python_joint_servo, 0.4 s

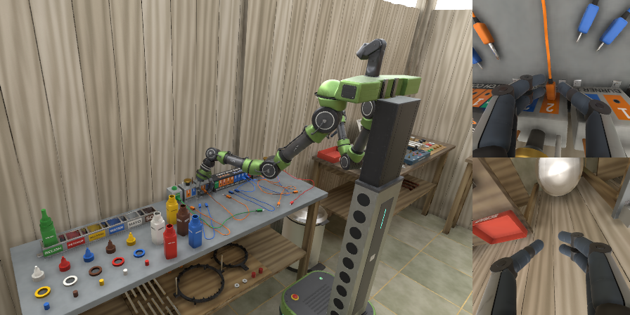R joints 25 12 131 -36 -104 -115, 483 -460 270, 43 -11 -90, 19 98 -3, 23, tips 0 -21 146, 12 19 147, -12 19 147. L joints 25 32 63 -25 -75 -119, 628 503 47, 6 -15 -99, 14 98 -14, 19, tips 0 18 145, 12 -17 146, -12 -17 146. Torso joints 698. Base. Camera -673 1376 902, 71 -60 -38, -63 -78 5
right.servo_j([0.430, 0.202, 2.288, -0.620, -1.815, -2.010])
right.gripper.move(0.023)
right.move_thumb(0.000, -0.021, 0.146)
right.move_index(0.012, 0.019, 0.147)
right.move_middle(-0.012, 0.019, 0.147)
left.servo_j([0.441, 0.561, 1.107, -0.437, -1.301, -2.080])
left.gripper.move(0.019)
left.move_thumb(0.000, 0.018, 0.145)
left.move_index(0.012, -0.017, 0.146)
left.move_middle(-0.012, -0.017, 0.146)
torso.move(0.698)
base.move(0.000, 0.000, 0.000)

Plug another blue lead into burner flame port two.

right.move_index(0.012, 0.020, 0.147)
left.servo_j([0.445, 0.554, 1.149, -0.432, -1.329, -2.098])
left.gripper.move(0.023)
left.move_thumb(0.000, 0.020, 0.145)
left.move_index(0.012, -0.019, 0.146)
left.move_middle(-0.012, -0.019, 0.146)
